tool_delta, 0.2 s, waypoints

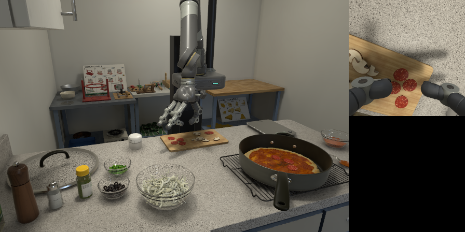R 54 388 1002, -2 99 -15, -77 -11 -62, 38, tips 0 -32 158, 30 125 157, 0 30 160, -30 125 157. Base. Camera 1415, 0 33 94, 100 0 0

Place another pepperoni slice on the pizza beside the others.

R470497541512489499501t500499500i500500500m500499500r500501500 B500500500
